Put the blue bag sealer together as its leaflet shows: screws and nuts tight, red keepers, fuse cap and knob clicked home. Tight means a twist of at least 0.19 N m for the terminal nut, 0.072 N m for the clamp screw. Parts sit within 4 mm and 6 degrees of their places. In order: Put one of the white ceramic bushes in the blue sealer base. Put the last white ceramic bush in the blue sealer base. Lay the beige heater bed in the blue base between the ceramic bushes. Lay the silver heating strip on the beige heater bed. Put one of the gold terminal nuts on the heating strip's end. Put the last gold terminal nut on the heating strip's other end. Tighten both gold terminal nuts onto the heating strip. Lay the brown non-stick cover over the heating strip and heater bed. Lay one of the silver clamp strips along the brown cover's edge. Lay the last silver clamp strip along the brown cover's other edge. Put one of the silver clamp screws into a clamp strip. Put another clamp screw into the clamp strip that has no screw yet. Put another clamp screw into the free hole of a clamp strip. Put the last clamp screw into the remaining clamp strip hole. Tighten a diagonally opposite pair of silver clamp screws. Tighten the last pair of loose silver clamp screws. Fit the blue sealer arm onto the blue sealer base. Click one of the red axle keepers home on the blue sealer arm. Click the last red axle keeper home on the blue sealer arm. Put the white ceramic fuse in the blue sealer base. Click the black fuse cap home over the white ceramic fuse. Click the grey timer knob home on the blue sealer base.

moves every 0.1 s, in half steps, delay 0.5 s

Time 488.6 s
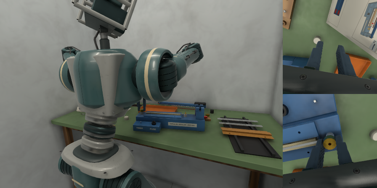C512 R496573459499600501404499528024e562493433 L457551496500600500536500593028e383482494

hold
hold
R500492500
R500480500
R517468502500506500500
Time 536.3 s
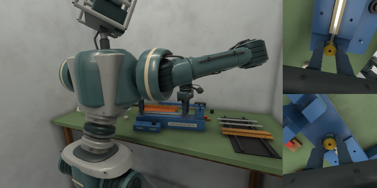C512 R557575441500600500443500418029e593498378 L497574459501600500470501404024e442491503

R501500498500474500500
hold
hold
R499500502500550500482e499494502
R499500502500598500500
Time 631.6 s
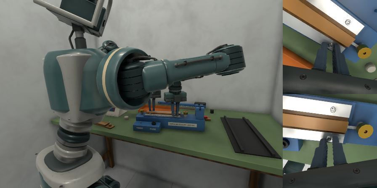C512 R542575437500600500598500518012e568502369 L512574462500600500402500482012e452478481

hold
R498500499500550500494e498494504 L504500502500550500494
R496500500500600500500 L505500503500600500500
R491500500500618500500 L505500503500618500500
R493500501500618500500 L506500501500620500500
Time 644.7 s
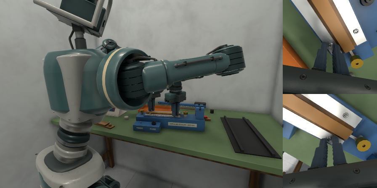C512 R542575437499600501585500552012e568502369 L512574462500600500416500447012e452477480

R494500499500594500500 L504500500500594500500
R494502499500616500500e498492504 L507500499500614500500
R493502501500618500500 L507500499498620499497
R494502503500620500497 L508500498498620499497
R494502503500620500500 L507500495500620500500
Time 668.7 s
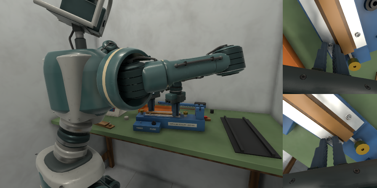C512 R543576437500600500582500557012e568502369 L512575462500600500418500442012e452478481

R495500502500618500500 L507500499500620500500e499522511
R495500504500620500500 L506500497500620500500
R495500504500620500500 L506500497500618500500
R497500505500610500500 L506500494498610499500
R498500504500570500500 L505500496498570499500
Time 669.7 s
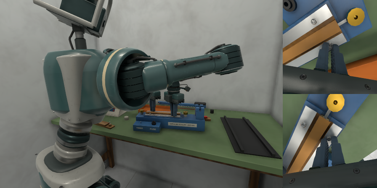C512 R540576438500600500543500410008e568501370 L514575462500600500457500590007e450489488

R506502494500382500500 L495502504500380500500
R505502496500380500500 L494502503500380500500e502472485
R505500498500380500500e501500494 L495500502500380500500
R505498498500380500500 L493500501500380500500
R506498501500382500500 L493500501500382500500
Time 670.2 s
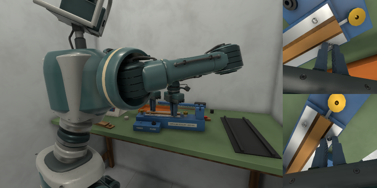C512 R540576438500600500559500420012e568501371 L514574462501600500440500580013e450489488

R505500503500390500500 L494500499500390500500
R504502502500430500500 L496500498500430500500
R503500499500474500500 L498500499500474500500
R500500500
hold
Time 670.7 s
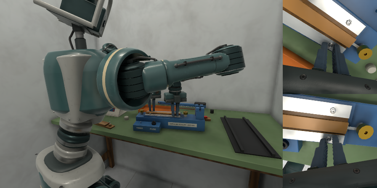C512 R542576437500600500598500518012e568502369 L512575462501600500402501481011e451482484

hold
hold
R498500499500550500488e499494502 L503500499500550500489
R496500498500598500500 L506500501500598500500
R494500499500618500500 L508500502500618500500
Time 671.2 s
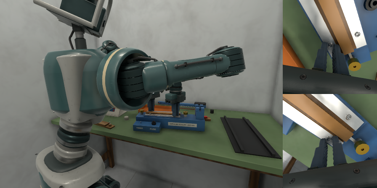C512 R543576437500600500583500556012e569503369 L511575462501600500418501443011e452478481

R494500499500620500500e498492504 L506500501500620500500
R495500502500618500500 L507500499500620500500
R494500503500618500500 L508500498500620500500
R495500504500620500500 L507500495500618500500
R497500505500612500500e498496508 L506500494498610499500
R498500504500570500500 L503500495498570499500
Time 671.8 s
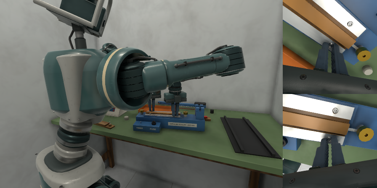C512 R542576437500600500599500513008e568502369 L512575462501600500401501485008e451483484

L502500496499526497500
R500500500500504500500
hold
hold
R502500496500452500510 L500500500500452500510
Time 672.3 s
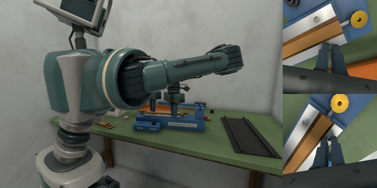C512 R540576438500600500548500412008e568501371 L514575462500600500450500587008e450490488

R505500496500402500504 L498500504500404500504e501478489
R505500496500384500500e501500494 L495502504500382500500
R505500496500384500500 L494500503500382500500
R505500498500382500500 L495500502500382500500
R505500498500390500500 L495500502500390500500
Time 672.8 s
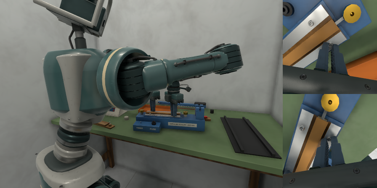C512 R540576438500600500542500409008e568501371 L514575462501600500458500591007e450490488

R504500500500432500500 L496500500500432500500
R500500500500476500500 L497500501500476500500
R500500500
L500500500
R500500500500508500488 L500500500500508500489
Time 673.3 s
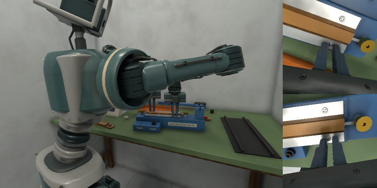C512 R541576437500600500598500483012e568502369 L513575462501600500401501516011e451484485

R497500501500548500500e499492502 L503500499500548500500
R495500502500592500500 L505500498500592500500
R495500502500614500500 L507500499500614500500
R495500504500618500500e498494508 L505500498500616500500
R495500504500618500500 L506500497498616499500
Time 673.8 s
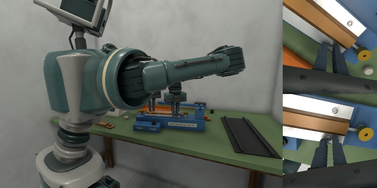C512 R542576437500600500599500512012e569503369 L512575462501600500401501487011e451482484

R495500504500608500500 L506500494498610499500
R496500503500568500500 L505500496500570500500
R499500502500526500500
hold
L501500498499500497500
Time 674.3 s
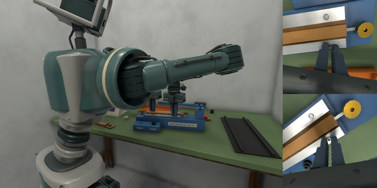C512 R541576438500600500579500439008e568501370 L513575462500600500420500560008e450487487

hold
hold
R500500500502500501510 L501500498500500500510
R500500500502500501504 L501500498500500500504
R501502498500500500500
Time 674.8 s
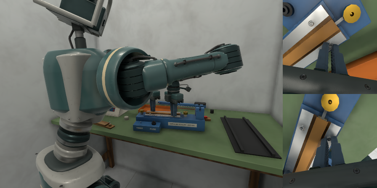C512 R540576438500600500538500408008e568501371 L514575462500600500461500592007e450490488

hold
R500500500 L500500500
R500492500 L500494500
R501482503500494500500 L497482501500504500500
R502472508500472500500 L479462497500524500500
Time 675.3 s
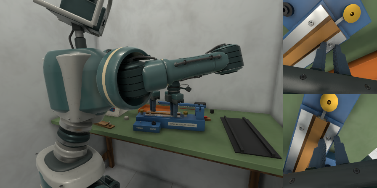C512 R540576438500600501538501407013e568501370 L514574461501600500461500592011e450490488

R506464519500444500500 L460450494500550500500e458468514
R508470527500418500500e493488517 L448452487500580500500e455472516
R508480532500400500500e493492521 L450464479499600502500e461486517
R510488535500392500500e493500526 L468482471499608502500e483502511
R511496534500390500500e493508526 L490500465499610502500e505514503
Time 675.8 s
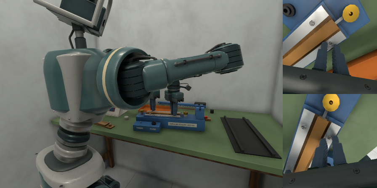C512 R540573438500600500542500409012e568500370 L513572461501600500464500593011e449489488

R512506532500396500500e493510526 L512516458499604502500e529524493
R509512530500406500500 L529526456500594500500e545530484
R505522523500426500500 L531536465500572500500e543532485
R505528516500448500500 L523536474500548500500e536528485
R502520508500474500500 L512524486500524500500e518514492
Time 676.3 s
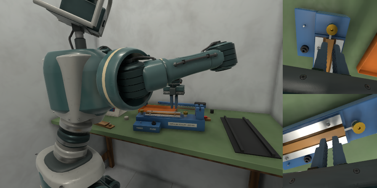C512 R543567446500600500596500471012e566499375 L502563456501600500545500589011e440485492

R501508503
hold
hold
L502500501
hold
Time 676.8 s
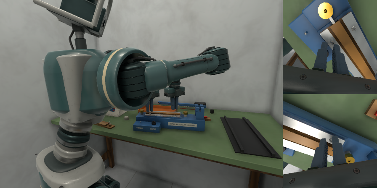C512 R544572452499600500593501536012e565502381 L508570447500600500590500543011e450492489

R500500500500500500503 L500502500500500500503
R501502498 L502504501
R501506498 L505508503
R501510498 L504512502
R501512498 L502512501
R500510500 L499510502
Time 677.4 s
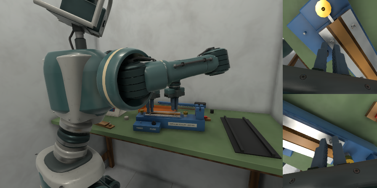C512 R545573453500600500592500539012e565503382 L509571447500600500591500540011e451492488

R500506500 L499508502498498499500
hold
L500500500500500500500
R500500500502498501500
hold
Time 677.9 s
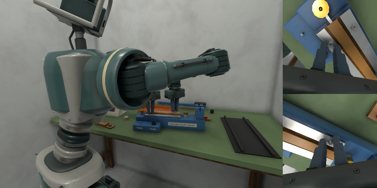C512 R545575452500600500592500539015e565504382 L509573447500600500591500540014e451494488

R500500500500500500500
hold
R500500500500508500492 L500500500500506500492
R502500501500544500500 L498502499500544500500
R504502502500582500500 L495502497500584500500
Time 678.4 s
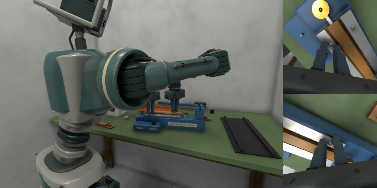C512 R545575452499600500592501540015e565504381 L509574447500600499591500541014e451494489

R504502500500600500500 L496502500500602500500
R504502500500604500500 L496502500500604500500
R505502498500606500497 L495502502500604500497
R506502497500606500500e499490497 L495502502500606500500e494506506
R505502496500606500500 L495502504499606502500
R505502496500598500500 L495502504499598502500
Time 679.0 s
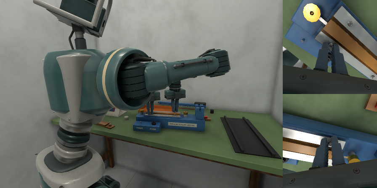C512 R545575452499600500600500509008e565504381 L509574447500600500599500511008e451496489

R504502497500562500500 L498502504500560500500
L499502502500522500500
hold
hold
R500502500498452499504 L501502498500450500504
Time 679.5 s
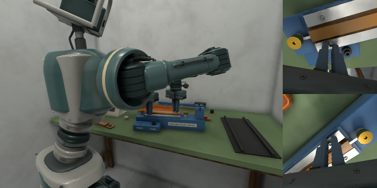C512 R546575452500600501563501422008e565503381 L507574448500600500564500423008e450498491

R498502504498402499500 L502502496500402500500e506488494
R496502503500382500500 L505502496500384500500
R494498503500382500500 L507498495500384500500
R495500502500384500500 L506500497500384500500
R494500503500382500500e499500502 L507500499500382500500e507486492
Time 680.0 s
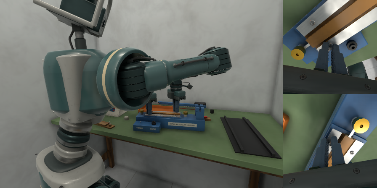C512 R547575452500600501540501408008e565502380 L507574448501600500541500409008e449499491

R493500501500382500500 L506500501500382500500
R494500499500392500500 L506498501500390500500
R496500498500432500500 L504500502500432500500
R498500499500474500500 L502500501500476500500
R500500500
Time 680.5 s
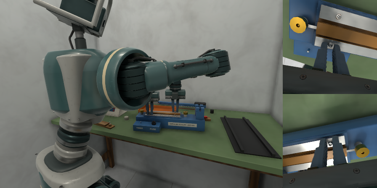C512 R546576452500600500599500484012e565505381 L508574447500600500599500485012e451497490

hold
R500500500500510500494 L500500500500508500494
R502500501500550500500 L496500498500548500500
R504500500500592500500e500492500 L494500499498592499500e496504503
R505500498500612500500 L493500501498614499500
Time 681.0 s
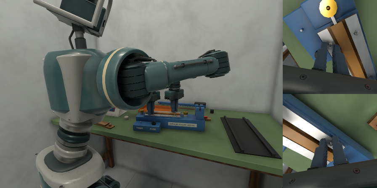C512 R544576452500600500584500555012e565505381 L510574447500600500583500556012e452495488

R505500498500616500497 L493500501501616498497
R506500497500618500500 L494500503501616498500
R506500497500618500500 L495500504500618500500
R506500494500616500500e501490494 L495500504502618501500
R504500493500608500500e500488496 L497500505500608500500
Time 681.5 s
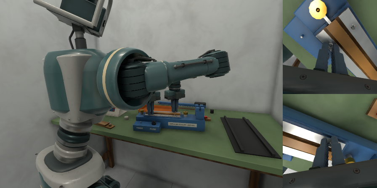C512 R545576453500600500597500523008e565504382 L509574447500600499597500524008e451495489

R503500495500568500500 L498500504500568500500
R502500496500526500500
hold
hold
R500500500498450499504 L501500498500452500504
